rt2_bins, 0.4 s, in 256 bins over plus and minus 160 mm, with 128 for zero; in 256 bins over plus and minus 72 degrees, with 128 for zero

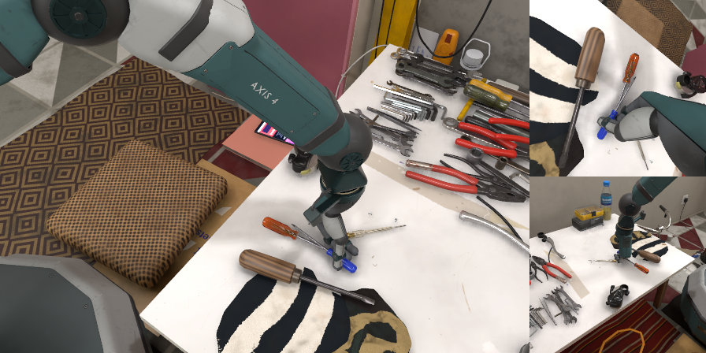R 487 -439 416, -10 -64 -76, 29 71 -64, 0, tips 45 47 119, 21 50 122, 5 51 122. Camera 79 -556 1086, 53 37 -76, 58 -82 0

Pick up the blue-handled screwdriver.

0 127 128 151 128 128 128 254 128 128 128 128 128 128 127 122 125
